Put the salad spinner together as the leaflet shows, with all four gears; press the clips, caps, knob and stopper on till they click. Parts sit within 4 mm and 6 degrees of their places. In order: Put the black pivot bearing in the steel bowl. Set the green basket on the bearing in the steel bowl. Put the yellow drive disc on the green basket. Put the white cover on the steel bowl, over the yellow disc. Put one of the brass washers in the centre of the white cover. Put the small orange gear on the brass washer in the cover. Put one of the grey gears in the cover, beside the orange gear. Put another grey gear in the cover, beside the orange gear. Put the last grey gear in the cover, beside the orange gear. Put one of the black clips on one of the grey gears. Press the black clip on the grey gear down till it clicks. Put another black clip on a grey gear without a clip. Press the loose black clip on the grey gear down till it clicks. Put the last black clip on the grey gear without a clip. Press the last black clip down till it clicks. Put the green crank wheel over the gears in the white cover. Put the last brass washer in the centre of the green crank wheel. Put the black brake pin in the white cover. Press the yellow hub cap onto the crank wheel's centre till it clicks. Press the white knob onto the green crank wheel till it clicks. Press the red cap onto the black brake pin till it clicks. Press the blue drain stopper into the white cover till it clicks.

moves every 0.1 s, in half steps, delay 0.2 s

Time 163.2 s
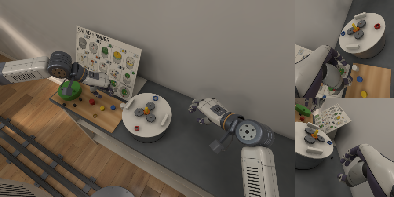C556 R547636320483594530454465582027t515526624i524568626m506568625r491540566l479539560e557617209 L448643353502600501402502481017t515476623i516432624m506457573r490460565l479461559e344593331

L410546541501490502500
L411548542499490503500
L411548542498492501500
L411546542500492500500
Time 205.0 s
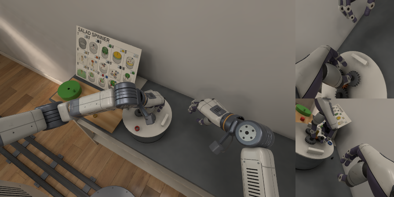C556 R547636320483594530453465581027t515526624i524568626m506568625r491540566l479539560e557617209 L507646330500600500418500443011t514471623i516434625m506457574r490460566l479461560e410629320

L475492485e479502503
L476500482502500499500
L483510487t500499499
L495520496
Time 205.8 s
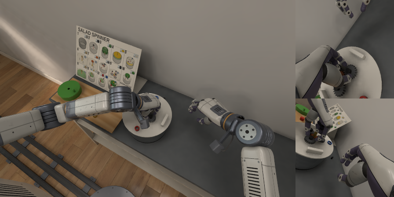C556 R547636321483594530454465582027t515526624i524568626m506568625r491540566l479539560e557617209 L503649328500600500418500443012t515472624i516434625m506457574r490460566l479461560e405631320

hold
hold
Lt500496500i500503500
hold
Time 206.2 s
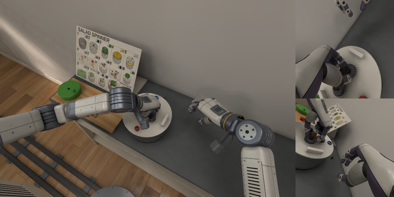C556 R547636320483594530454465582027t515526624i524568626m506568625r491540566l479539560e557617209 L503649328500600500418500443012t515472624i516434625m506457574r490460566l479461560e405631320

Lt500496500i500504500
Lt500499500i500504500
Lt500501500i500504500
Li500504500
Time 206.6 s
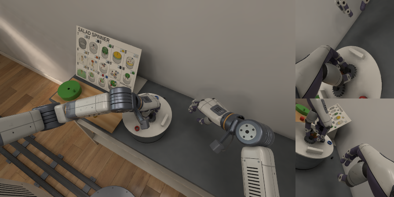C556 R547636320483594530454465582027t515526624i524568626m506568625r491540566l479539560e557617209 L503649328500600500418500443007t515469624i516437625m506456574r490460566l479461560e405631320

Li500504500
Li500504500
Lt500496499i500503499
Lt500491498i501507497m500500497r500499498l500500498
Lt501487496i502511495r500500497
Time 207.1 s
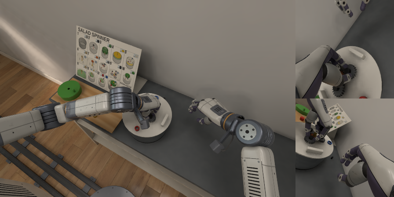C556 R547636320483594530454465582027t515526624i524568626m506568625r491540566l479539560e557617209 L503649328500600500418500443005t515469624i516442625m506456574r490460565l479461559e406631320

Li502511496m500500497r500500497l500500497
Lm500500497r500500497
Lt502488497m500500497r500500497l501500498
Lm500500497r500500497l501499498
L500496500m500500497r500500497l501499498
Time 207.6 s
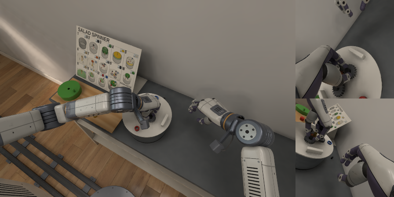C556 R547636320483594530454465582027t515526624i524568626m506568625r491540566l479539560e557617209 L503649328500600500418500443004t515468624i516442625m506456570r490460562l479460556e405631320

L500494500m500500497l500500498
L500492500m500500497r500499497l500500498
hold
Lm500500497l500499498
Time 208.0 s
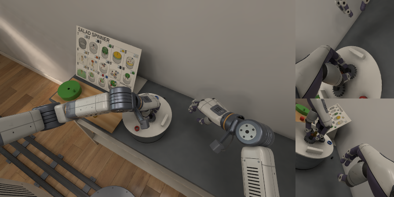C556 R547636321483594530454465582027t515526624i524568626m506568625r491540566l479539560e557617209 L503648328500600500418500443004t515468624i516442625m506456566r491460558l479460553e406631320

hold
Lm500499498r499499499
hold
Lt501491497i501509497
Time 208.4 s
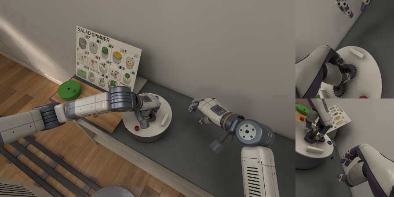C556 R547636321483594530454465582027t515526624i524568626m506568625r491540566l479539560e557617209 L503648328500600500418500443005t515468624i516442625m506455563r490458556l479459551e406631320

L502502499t500497499i500503499m500501500r501500500
L500506500t500501500i500499500
L499506498t500503500i500497500
Lt500505500i500495500
L500502500t500505500i499493500m500502503r499500503l500500503
Lt500503500m500501507r499501504l500501503
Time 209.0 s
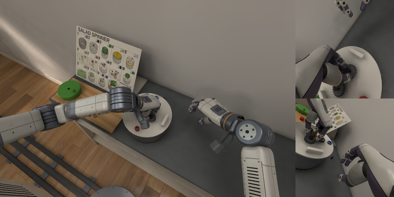C556 R547636320483594530454465582027t515526624i524568626m506568625r491540566l479539560e557617209 L503648328500600500418500443008t515470624i516439625m506456563r491458556l479459551e405631320

Lm500501505r499501507l500502506
L500486500m500500503
L500462500m500500502r500500504l500501504
L500456500m500500502r500500502
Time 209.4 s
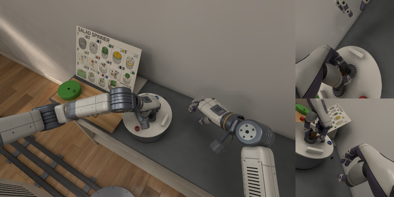C556 R547636320483594530454465582027t515526624i524568626m506568625r491540566l479539560e557617209 L503649328500600500418500443014t515474624i515432625m506457569r490460562l478461556e406631320

Lm500500502r500500502
L500494500m500500502
Lm500500502
Lm500500502
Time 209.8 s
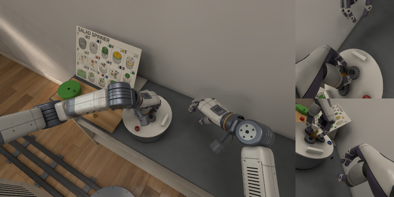C556 R547636320483594530454465582027t515526624i524568626m506568625r491540566l479539560e557617209 L503642328500600500418500443014t515474624i515432625m506458571r490460566l478461559e408629321

Lm500499503
Lt500507502i500490501m500497507r500500501
Lt499527501i500475499m498488524r499498515l501501507
Lt500547492i500451488m497454540r497475542l500494528
Lt500549483i506451482m497427530r496435544l495461544
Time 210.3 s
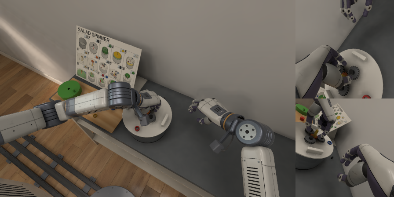C556 R547636320483594530454465582027t515526624i524568626m506568625r491540566l479539560e557617209 L503642328500600500418500443031t514484626i515421626m506455583r490460570l479462561e408629321

Lt499535483m498429509r498420523l490419521
Lt500516488i505485491m502458494r501441498l492426497
Lt501506494m501482493
Lr501487493l500489489
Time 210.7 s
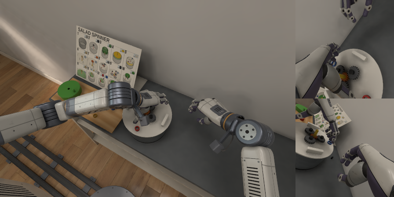C556 R547636320483594530454465582027t515526624i524568626m506568625r491540566l479539560e557617209 L503642328500600500418500443096t514534609i521372608m503376611r487382612l470389597e408629321

L497500502t501497502i500504503m500501502r500496499l500496496
L477502511t500498501i500503501m500502501
L452506525t500498503i500503503m500503503
L425510539t500498501i500501501m500501500
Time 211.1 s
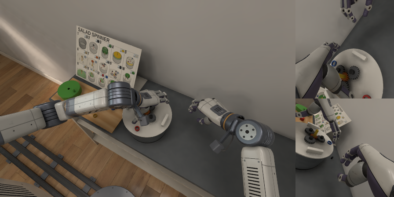C556 R547636320483594530454465582027t515526624i524568626m506568625r491540566l479539560e557617209 L501642329500600500418500443096t515534608i521373609m504372610r488372607l470378587e406629322

L409512546t500499501m500501501
L400512551t500497502i500501501m500501501
L400512551t500500501e392488509
L402512550t500501500e392480505
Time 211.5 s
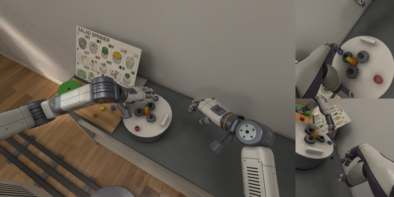C556 R547636320483594530454465582027t515526624i524568626m506568625r491540566l479539560e557617209 L484645337500600500418500443096t515532610i521374610m504373611r488373608l470378587e388630323

L402514550
L402514550
L400512551
L400512551
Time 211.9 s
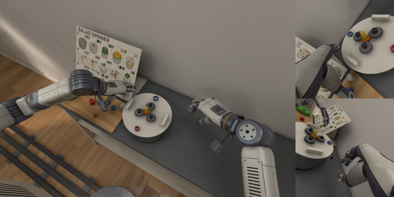C556 R547636320483594530454465582027t515526624i524568626m506568625r491540566l479539560e557617209 L462648349500600500418500443096t515533610i521375611m504374612r488373608l470378587e366625323

L402512550
L400514551
L402512550
L400512551
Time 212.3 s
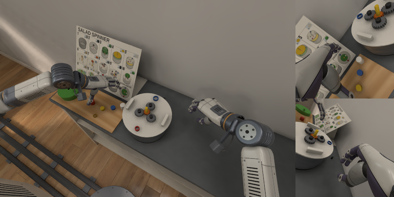C556 R547636320483594530454465582027t515526624i524568626m506568625r491540566l479539560e557617209 L445650358500600500418500443096t515533610i521375611m504374612r488373608l470378587e347617320

L400512551
L398514552
L402514550
L402512550
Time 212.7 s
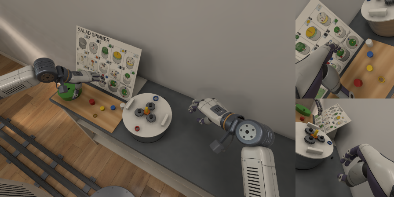C556 R547636320483594530454465582027t515526624i524568626m506568625r491540566l479539560e557617209 L424652368500600500418500443096t515533610i521375611m504374612r488373608l470378587e332604315

L400512551500498500500
L402512550
L402514550
L402516550
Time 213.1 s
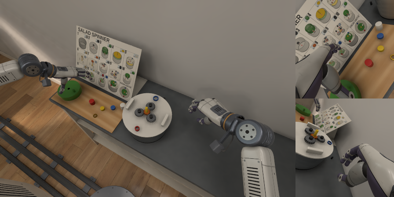C556 R547636320483594530454465582027t515526624i524568626m506568625r491540566l479539560e557617209 L405655378500600500418500443096t515533610i521375611m504374612r488373608l470378587e323592312

L407520547
L436532533
L470540515
L492530502
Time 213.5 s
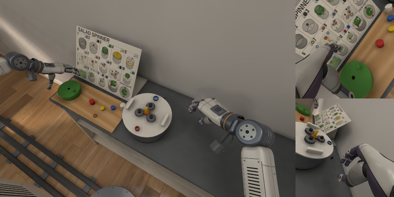C556 R547636320483594530454465582027t515526624i524568626m506568625r491540566l479539560e557617209 L386660387500600500418500443096t515533610i521375611m504374612r488373608l470378587e321588311

hold
hold
L502500499
hold
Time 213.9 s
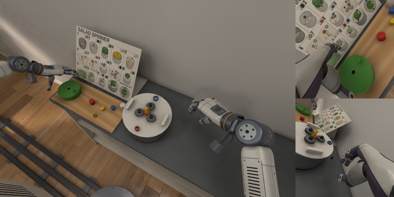C556 R547636320483594530454465582027t515526624i524568626m506568625r491540566l479539560e557617209 L386663387500600500418500443096t515533610i521375611m504374612r488373608l470378587e322590311

L503510501
L503526501
L504542500
L504554500
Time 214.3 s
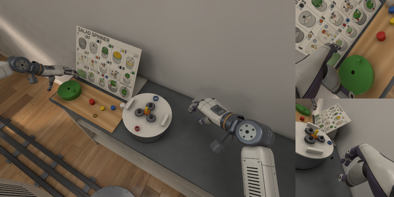C556 R547636320483594530454465582027t515526624i524568626m506568625r491540566l479539560e557617209 L386665387500600500418500443096t515533610i521375611m504374612r488373608l470378587e322592311

L503554498
L503546498
L502534499
L500526500
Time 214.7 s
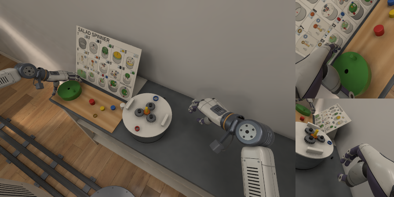C556 R547636320483594530454465582027t515526624i524568626m506568625r491540566l479539560e557617209 L387675387500600500418500443096t515533610i521375611m504374612r488373608l470378587e325600310

L500518500
hold
hold
hold
